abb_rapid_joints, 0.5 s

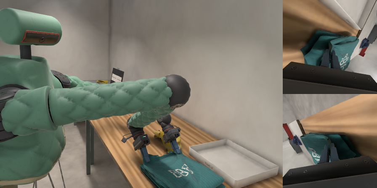R joints 100 -7 -121 106 87 -101 86, 564 135 66, 30 -64 -71, -30 64 -71, 6. L joints 59 62 -74 112 89 -41 -114, 743 221 66, 30 -64 -70, 30 -64 71, 7. Torso joints 652. Base. Camera 444 -841 644, 7 97 -23, 100 -7 5
T_ROB_R: MoveAbsJ [100.0,-7.4,-121.1,105.7,87.2,-101.2,85.9], vmax, fine, tool0;
T_ROB_R: g_MoveTo 6.3;
T_ROB_L: MoveAbsJ [58.9,61.8,-74.3,112.1,88.6,-41.1,-114.1], vmax, fine, tool0;
T_ROB_L: g_MoveTo 6.7;
Set_torso [651.7];
Set_base [0.0,0.0,0.0];

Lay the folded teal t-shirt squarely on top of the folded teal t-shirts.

T_ROB_R: MoveAbsJ [100.1,-7.4,-121.0,105.7,87.2,-101.3,85.8], vmax, fine, tool0;
T_ROB_R: g_MoveTo 20.3;
T_ROB_L: MoveAbsJ [58.9,61.8,-74.3,112.1,88.9,-41.3,-114.3], vmax, fine, tool0;
T_ROB_L: g_MoveTo 19.7;
